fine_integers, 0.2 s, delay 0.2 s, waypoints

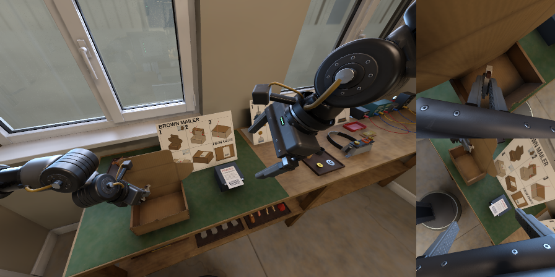R 377 -125 440, 30 32 -90, 95 -4 31, 110. L 442 243 148, 45 -23 -86, -44 -90 0, 14. Base. Camera 135 -2 684, 76 -2 -65, -2 -100 0
37727,-12461,44028,-21432,-21760,-7014,11000,44220,24332,14790,28442,-6661,7650,1410,0,0,0

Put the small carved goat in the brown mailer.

37700,-12463,43999,-21421,-21751,-7018,11000,45435,20861,14928,28756,-5887,7743,836,7,1,-8
